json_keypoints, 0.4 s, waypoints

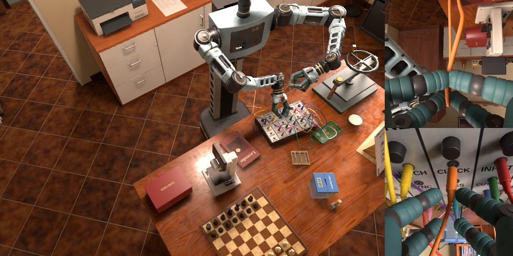R 435 110 867, 64 -5 -76, 8 100 0, 12, tips 19 -14 131, 19 14 131, -19 13 131, -19 -13 131. L 426 115 1117, -7 -86 -50, 100 -8 0, 0, tips 19 5 109, 19 -6 108, -19 -7 129, -19 6 129. Base. Camera 1139 -649 2265, -51 14 -85, 37 93 -6
{"right": {"points": [357.9, 116.0, 958.3, 433.9, 93.8, 866.7, 436.3, 125.9, 866.6], "thumb": [18.6, -14.1, 130.9], "index": [18.6, 14.2, 130.6], "middle": [-18.6, 13.1, 130.9], "ring": [-18.6, -12.9, 131.2]}, "left": {"points": [434.4, 218.9, 1177.1, 436.0, 114.5, 1117.1, 416.0, 116.1, 1117.1], "thumb": [18.6, 4.9, 108.6], "index": [18.6, -5.7, 107.8], "middle": [-18.6, -6.8, 129.2], "ring": [-18.6, 6.3, 129.3]}, "base": [0.0, 0.0, 0.000]}

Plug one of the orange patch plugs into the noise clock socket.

{"right": {"points": [357.5, 117.0, 957.7, 433.8, 98.8, 866.0, 435.6, 122.9, 866.0], "thumb": [18.6, -7.8, 130.9], "index": [18.6, 13.5, 130.8], "middle": [-18.6, 5.8, 130.9], "ring": [-18.6, -5.1, 131.2]}, "left": {"points": [434.4, 218.8, 1177.1, 435.9, 114.4, 1117.1, 416.0, 116.0, 1117.1], "thumb": [18.6, -7.8, 97.5], "index": [18.6, 12.5, 88.8], "middle": [-18.6, -3.2, 127.7], "ring": [-18.6, 2.9, 128.0]}, "base": [0.0, 0.1, 0.000]}
